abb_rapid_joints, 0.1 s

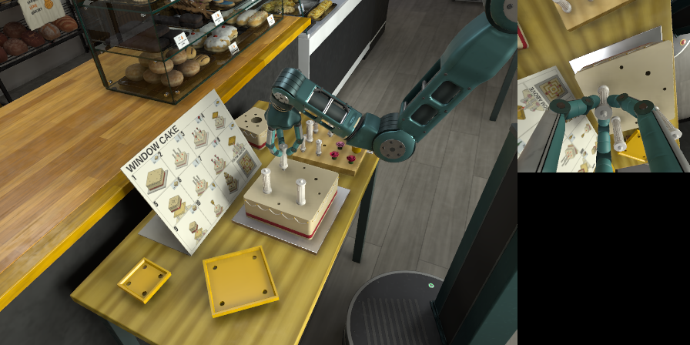R joints 16 19 101 -33 -95 -131, 475 -174 141, 1 1 -100, -26 97 0, 14, tips 0 -15 151, 13 7 152, -14 8 152. Torso joints 749. Base. Camera 442 666 782, 10 -75 -65, -100 -7 -7
MoveAbsJ [16.0,19.3,100.9,-33.2,-95.4,-131.4], vmax, fine, tool0;
g_MoveTo 14.0;
Set_thumb [0.0,-15.4,151.5];
Set_index [12.6,7.3,152.2];
Set_middle [-13.8,8.0,151.6];
Set_torso [749.3];
Set_base [0.0,0.0,0.0];

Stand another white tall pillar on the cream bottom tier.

MoveAbsJ [16.0,18.5,99.4,-33.1,-93.4,-130.1], vmax, fine, tool0;
g_MoveTo 0.1;
Set_thumb [0.0,-6.3,147.3];
Set_index [0.7,-0.7,145.3];
Set_middle [-2.8,-0.5,145.5];
